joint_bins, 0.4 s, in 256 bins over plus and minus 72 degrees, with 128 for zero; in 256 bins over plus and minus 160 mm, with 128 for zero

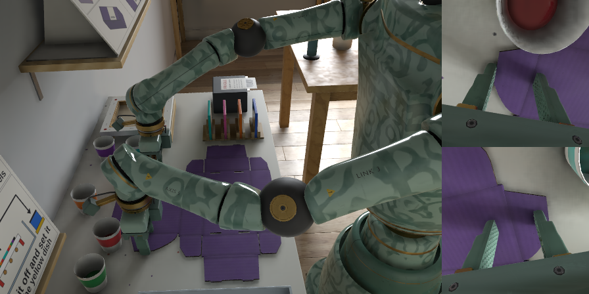R joints 93 5 -109 40 129 -83 57, 637 -92 817, 0 8 -100, 0 -100 -8, 45. L joints 72 6 -46 45 83 -113 63, 636 129 814, 0 -7 -100, -1 -100 7, 46. Torso joints 273. Base. Camera 461 669 1456, 1 -80 -60, -100 2 -4

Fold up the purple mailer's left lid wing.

128 128 128 129 128 128 128 104 129 128 128 129 129 125 131 105 128 128 128 128
